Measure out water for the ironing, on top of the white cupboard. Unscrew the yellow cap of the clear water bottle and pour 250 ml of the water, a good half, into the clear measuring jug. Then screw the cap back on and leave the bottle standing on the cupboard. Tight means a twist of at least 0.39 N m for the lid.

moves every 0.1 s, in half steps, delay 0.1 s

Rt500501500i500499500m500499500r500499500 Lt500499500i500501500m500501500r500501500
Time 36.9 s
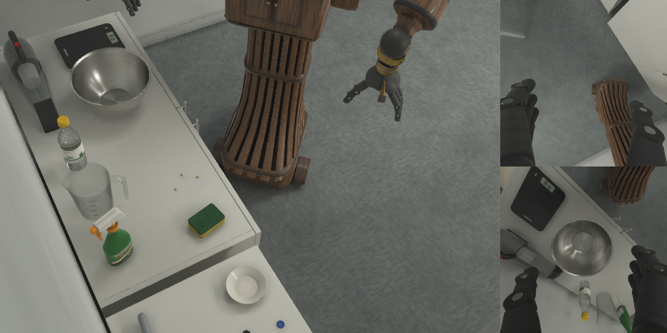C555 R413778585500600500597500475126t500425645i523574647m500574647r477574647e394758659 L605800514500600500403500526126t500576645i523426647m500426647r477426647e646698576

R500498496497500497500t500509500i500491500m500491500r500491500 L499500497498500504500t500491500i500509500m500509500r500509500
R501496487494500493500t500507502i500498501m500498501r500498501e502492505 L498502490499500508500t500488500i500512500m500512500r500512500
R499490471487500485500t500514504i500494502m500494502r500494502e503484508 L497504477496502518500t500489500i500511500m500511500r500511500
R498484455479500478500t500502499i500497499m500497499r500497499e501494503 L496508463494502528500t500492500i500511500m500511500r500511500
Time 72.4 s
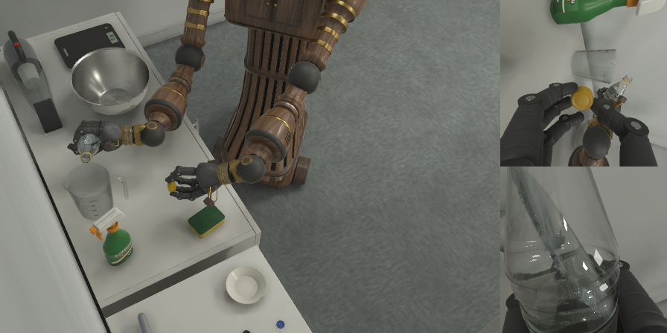C555 R389834499401497487496411546000t500472642i523483621m500483621r477483621e469836590 L466837465409541503460409507021t500517644i523483646m500478647r477495642e557802540

R501496503500500496500
L502498501
hold
hold
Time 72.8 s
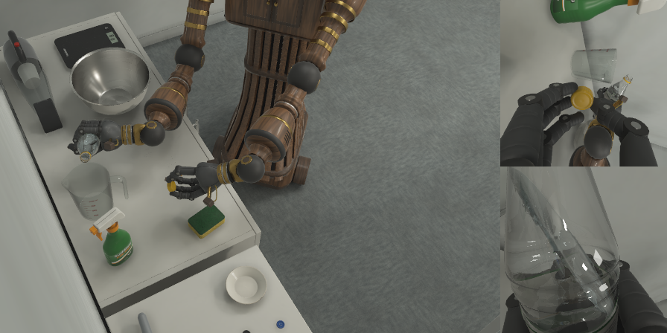C555 R389834499401499487495411546000t500472642i523483621m500483621r477483621e469836590 L466837466409541503460409507021t500517644i523483646m500478647r477495642e557802540

hold
hold
hold
hold
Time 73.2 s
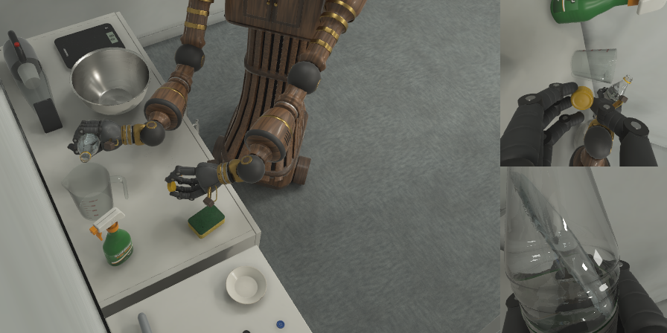C555 R389834499401499487495411546000t500472642i523483621m500483621r477483621e469836590 L466837466409541503460409507021t500517644i523483646m500478647r477495642e557802540

hold
hold
hold
hold
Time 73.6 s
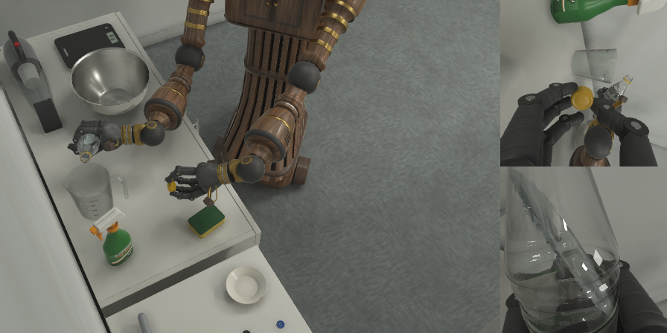C555 R389834499401499487495411546000t500472642i523483621m500483621r477483621e469836590 L466837466409541503460409507021t500517644i523483646m500478647r477495642e557802540

hold
hold
hold
hold
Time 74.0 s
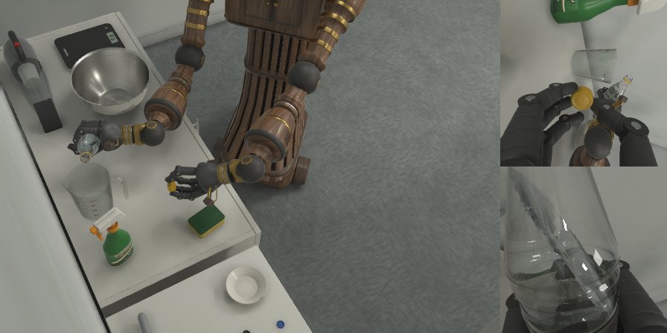C555 R389834499401499487495411546000t500472642i523483621m500483621r477483621e469836590 L466837466409541503460409507021t500517644i523483646m500478647r477495642e557802540

hold
hold
Lt500481492i500517493
hold
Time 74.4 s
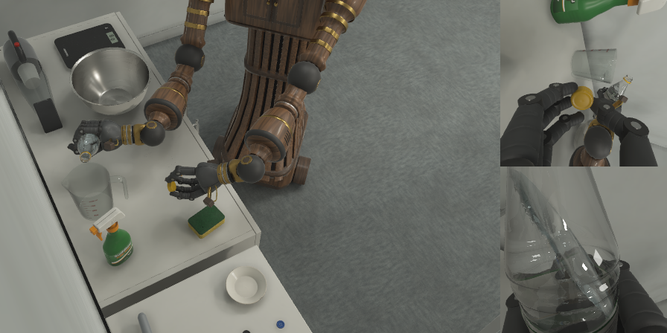C555 R389834499401499487495411546000t500472642i523483621m500483621r477483621e469836590 L466837466409541503460409507021t500517644i523483646m500478647r477495642e557802540

hold
hold
hold
hold
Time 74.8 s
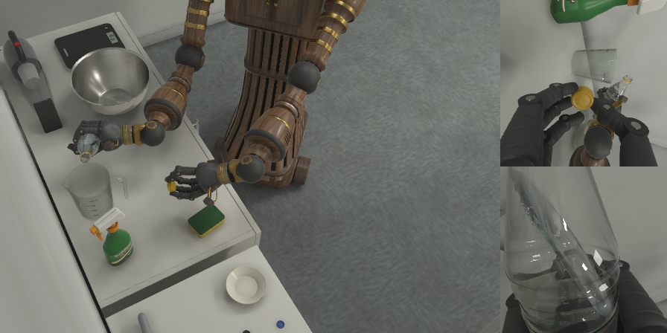C555 R389834499401499487495411546000t500472642i523483621m500483621r477483621e469836590 L466837466409541503460409507021t500518644i523483645m500479646r477495642e557802540

R500488504513500501500
R500480509527500503500
R500478511532500501500
R500478511532500501500
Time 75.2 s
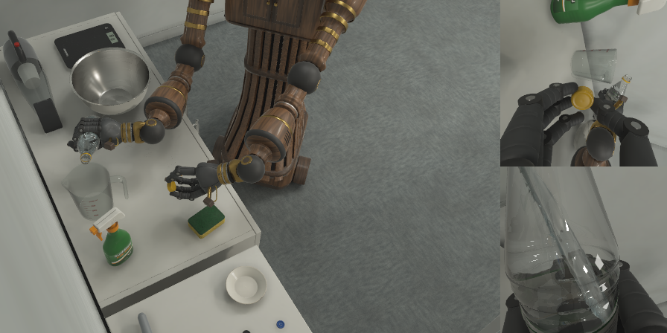C555 R389831500401499487497406534000t500472642i523483621m500483621r477483621e469837591 L466837465409541503460409507021t500518644i523483645m500479646r477495642e557802540

R499474506532500501500
R501472503530500502500
R502474501523500501500
R502482501515500500500
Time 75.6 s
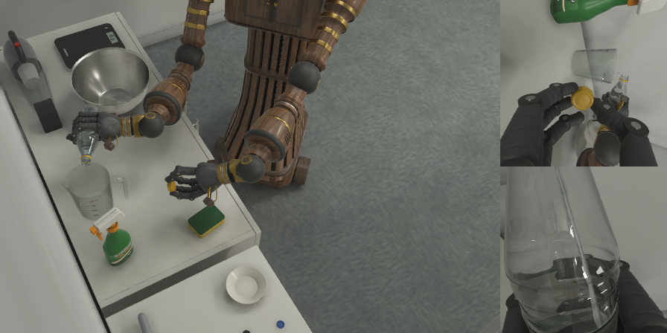C555 R389826501401500486499401512000t500472642i523483621m500483621r477483621e469837591 L466837466409541503460409507021t500518644i523483645m500479646r477495642e557802540

R500488500507500499500
R500492500504500500500
hold
R501494503503500499500
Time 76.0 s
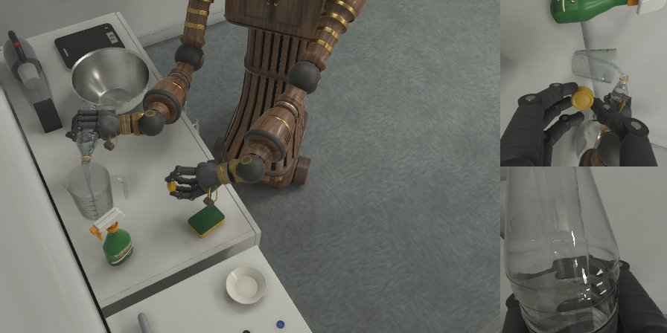C555 R389825501401500486499400506000t500472642i523483621m500483621r477483621e468837591 L466837466409541503460409507021t500518644i523483645m500479646r477495642e557802540

R502494501503500499500
R502494501503500499500
R502494501503500499500
R500494500503500499500
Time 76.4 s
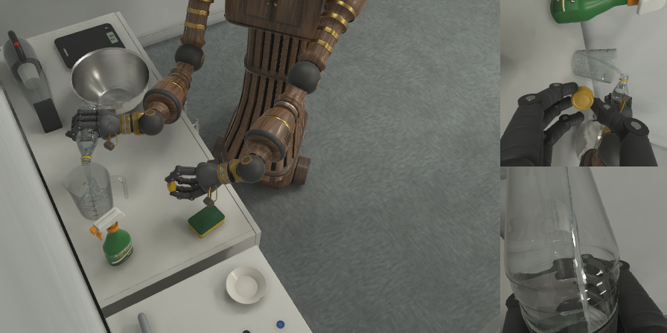C555 R389824501401500486500400504000t500472642i523483621m500483621r477483621e469837591 L466837466409541503460409507021t500518644i523483645m500479646r477495642e557802540

R500494500503500499500
R501492503503500499500
R501494503503500499500
R502494501504500500500
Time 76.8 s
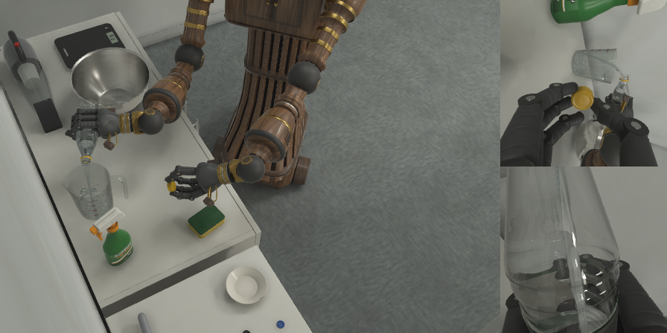C555 R389823501401500486500400501000t500472642i523483621m500483621r477483621e468837591 L466837466409541503460409507021t500518644i523483645m500479646r477495642e557802540

hold
R500494500503500499500
R500494500503500499500
R500492500503500499500
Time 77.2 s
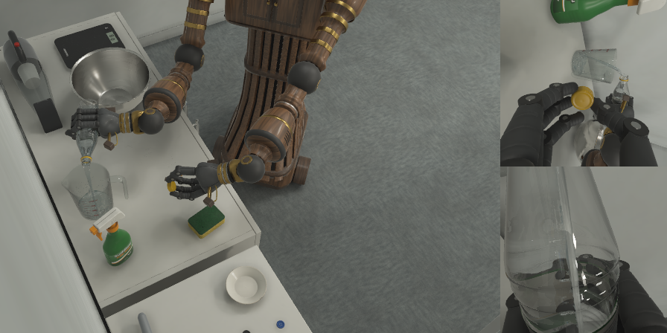C555 R389822501401500486500400499000t500471642i523483621m500483621r477483621e468837591 L466837466409541503460409507021t500518644i523483645m500479646r477495642e557802540

R502494501503500499500
R502494501503500499500
R502494501503500499500
R500494500503500499500
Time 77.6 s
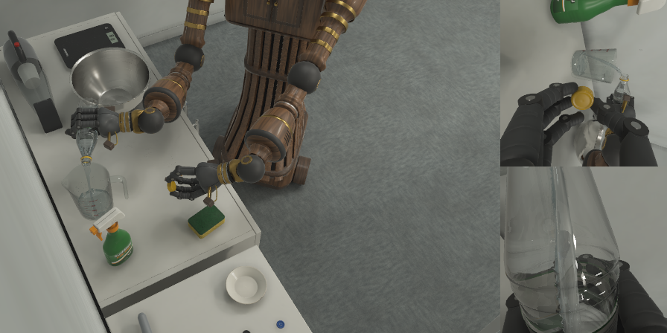C555 R389822500401500486500400497000t500471642i523483621m500483621r477483621e468837590 L466837466409541503460409507021t500518644i523483645m500479646r477495642e557802540

R500494500503500499500
R500494500504500500500
R502494501
R502494501502500501500
